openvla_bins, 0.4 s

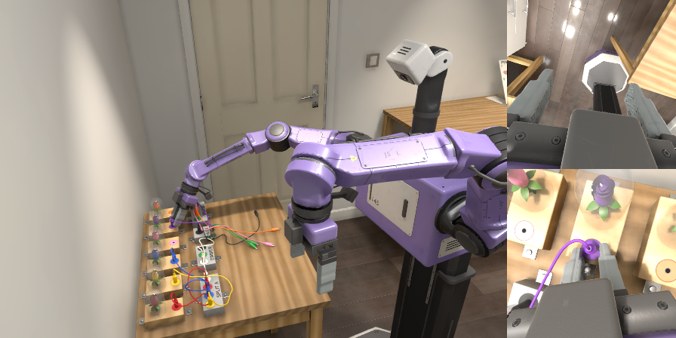R -298 200 1432, -41 91 10, -60 -35 72, 22. L 107 185 704, 5 88 47, -36 -42 83, 94. Base. Camera 882, -6 -88 -47

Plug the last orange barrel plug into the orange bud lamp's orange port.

129 126 127 126 128 129 58 128 128 128 128 128 128 255 128 128 128
